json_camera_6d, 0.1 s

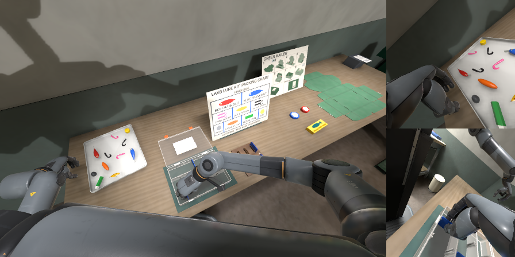R -29 298 631, -8 63 77, -89 31 -34, 3, tips 17 36 123, 24 56 125, 6 56 124, -14 42 56. L -545 192 639, -2 55 83, 40 77 -50, 34, tips 17 -21 123, 26 -72 124, 6 -72 124, -13 -40 66. Base. Head 6 54. Camera 728, 0 -58 -81
{"right": {"position": [-0.029, 0.298, 0.631], "rotation": [0.459, 0.709, -0.535, -0.885, 0.313, -0.344], "gripper": 0.003, "thumb": [0.017, 0.036, 0.123], "index": [0.024, 0.056, 0.125], "middle": [0.006, 0.056, 0.124], "ring": [-0.014, 0.042, 0.056]}, "left": {"position": [-0.545, 0.192, 0.639], "rotation": [0.914, -0.329, 0.236, 0.405, 0.765, -0.501], "gripper": 0.034, "thumb": [0.017, -0.021, 0.123], "index": [0.026, -0.072, 0.124], "middle": [0.006, -0.072, 0.124], "ring": [-0.013, -0.040, 0.066]}, "base": [0.000, 0.000, 0.000], "head": [0.105, 0.946]}

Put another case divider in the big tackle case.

{"right": {"position": [-0.029, 0.297, 0.631], "rotation": [0.459, 0.710, -0.535, -0.885, 0.313, -0.344], "gripper": 0.014, "thumb": [0.017, 0.031, 0.123], "index": [0.025, 0.062, 0.125], "middle": [0.006, 0.061, 0.124], "ring": [-0.014, 0.041, 0.062]}, "left": {"position": [-0.545, 0.192, 0.639], "rotation": [0.914, -0.329, 0.237, 0.405, 0.765, -0.501], "gripper": 0.034, "thumb": [0.017, -0.021, 0.123], "index": [0.026, -0.072, 0.124], "middle": [0.006, -0.072, 0.124], "ring": [-0.013, -0.040, 0.067]}, "base": [0.000, 0.000, 0.000], "head": [0.105, 0.946]}
